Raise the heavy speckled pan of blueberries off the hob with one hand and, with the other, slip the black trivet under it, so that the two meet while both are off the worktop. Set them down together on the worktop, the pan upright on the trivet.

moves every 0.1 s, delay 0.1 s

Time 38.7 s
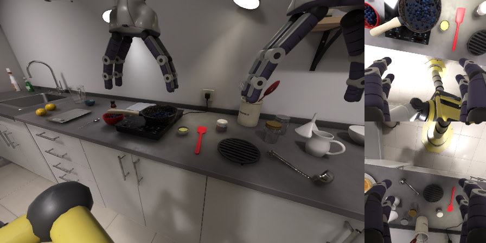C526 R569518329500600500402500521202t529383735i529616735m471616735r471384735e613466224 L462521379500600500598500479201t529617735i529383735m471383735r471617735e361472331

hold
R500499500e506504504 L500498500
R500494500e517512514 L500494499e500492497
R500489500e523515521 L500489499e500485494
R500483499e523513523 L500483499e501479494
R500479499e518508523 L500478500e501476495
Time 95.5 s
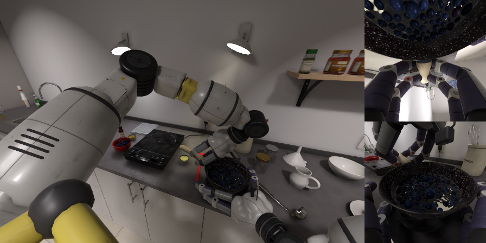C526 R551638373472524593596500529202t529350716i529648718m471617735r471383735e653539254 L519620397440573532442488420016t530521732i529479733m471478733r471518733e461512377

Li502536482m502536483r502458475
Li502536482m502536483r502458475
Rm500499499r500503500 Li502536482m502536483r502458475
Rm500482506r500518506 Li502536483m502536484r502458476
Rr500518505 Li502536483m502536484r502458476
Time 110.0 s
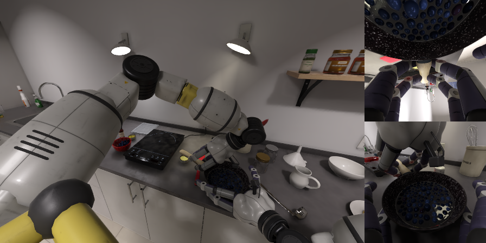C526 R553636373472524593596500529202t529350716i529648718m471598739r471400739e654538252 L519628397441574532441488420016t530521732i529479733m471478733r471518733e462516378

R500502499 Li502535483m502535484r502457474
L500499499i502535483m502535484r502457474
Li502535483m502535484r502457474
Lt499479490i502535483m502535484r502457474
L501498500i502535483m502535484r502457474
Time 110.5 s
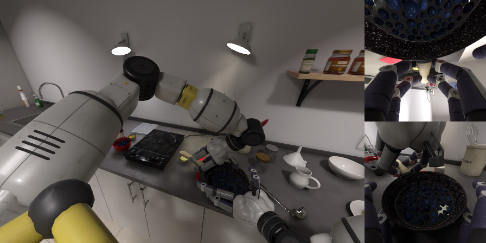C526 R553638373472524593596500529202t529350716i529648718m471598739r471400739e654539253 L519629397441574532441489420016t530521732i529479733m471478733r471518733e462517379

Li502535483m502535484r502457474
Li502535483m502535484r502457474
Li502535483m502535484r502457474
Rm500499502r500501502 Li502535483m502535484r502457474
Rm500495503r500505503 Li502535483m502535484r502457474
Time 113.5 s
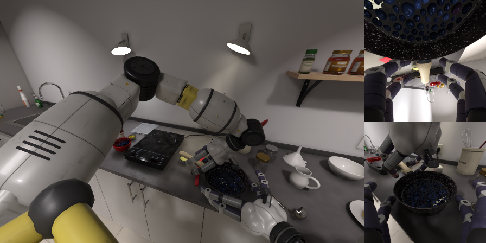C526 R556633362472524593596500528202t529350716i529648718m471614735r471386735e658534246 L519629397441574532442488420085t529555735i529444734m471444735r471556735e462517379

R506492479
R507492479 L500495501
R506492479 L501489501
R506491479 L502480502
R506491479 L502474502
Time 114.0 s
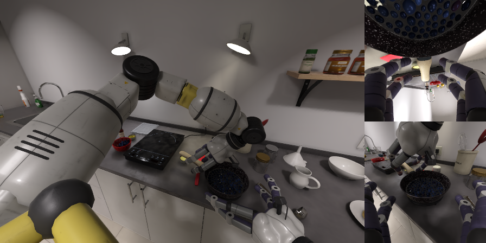C526 R560629351472524593596500529202t529350716i529648718m471614735r471386735e663531238 L519626397441574532442488420085t529555735i529444734m471445735r471556735e462517379

R506491480 L502466503e496482492
R506490479 L502460504
R506491481 L503455504
R505493485 L503456504
R504495490 L503463504e501477486
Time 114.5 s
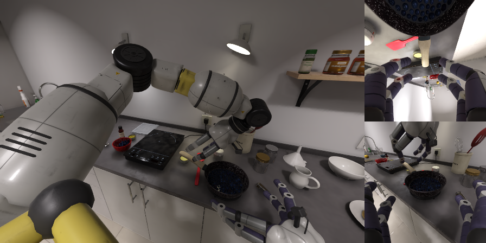C525 R563624340472524593596500529202t529350716i529648718m471614735r471386735e668527228 L521607399442575532441489420085t529555735i529444734m471445735r471556735e458508376

R503496492 L502473502e506474481
L502484501e507480484
R501500498
L499500502
L499501501
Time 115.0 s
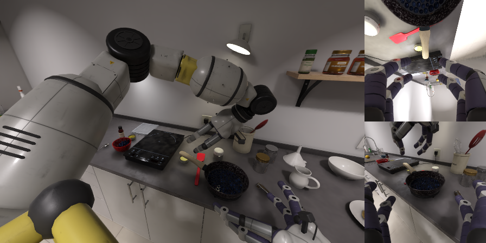C526 R564623337472524593596500529202t529350716i529648718m471614735r471386735e669526224 L521597400441574532442488420085t529555735i529444734m471445735r471556735e459499369

hold
hold
R500500500
hold
hold
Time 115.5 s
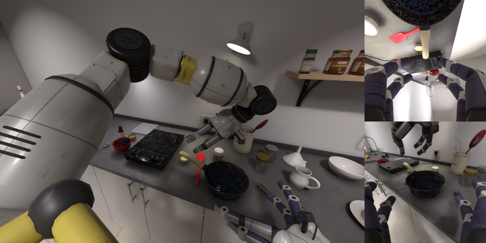C526 R564623337472524593596500529202t529350716i529648718m471614735r471386735e669526224 L521597400441574532442488420085t529555735i529444734m471445735r471556735e459499369

hold
hold
hold
hold
hold
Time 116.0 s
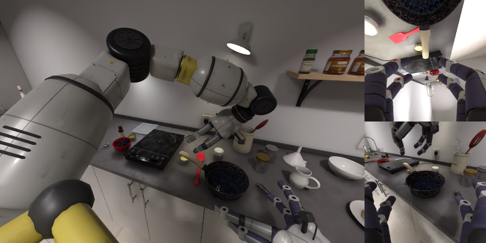C526 R564623337472524593596500529202t529350716i529648718m471614735r471386735e669526224 L521597400441574532442488420085t529555735i529444734m471445735r471556735e459499369

hold
hold
hold
hold
hold
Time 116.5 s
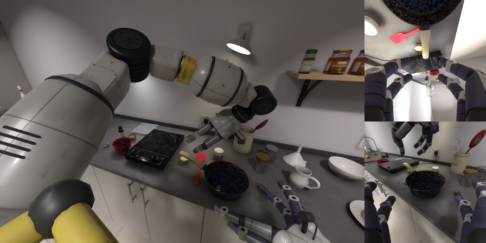C526 R564623337472524593596500529202t529350716i529648718m471614735r471386735e669526224 L521597400441574532442488420085t529555735i529444734m471445735r471556735e459499369

done
